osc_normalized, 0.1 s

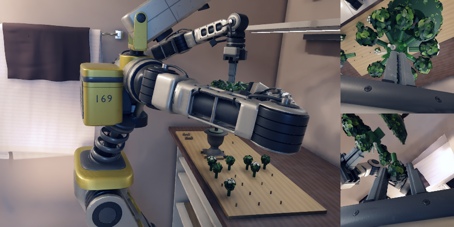R 366 -56 1073, -5 99 -14, -43 -15 -89, 33. L 427 75 1123, 0 -1 -100, 75 66 0, 4. Base. Camera -163 -886 1255, 33 91 -25, 94 -33 6

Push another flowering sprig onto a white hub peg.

[0.020, 0.073, 0.049, 0.057, -0.046, 0.018, 0.43, 0.000, 0.000, 0.000, 0.000, 0.000, 0.000, 1.00, 0.000, 0.000, 0.000]
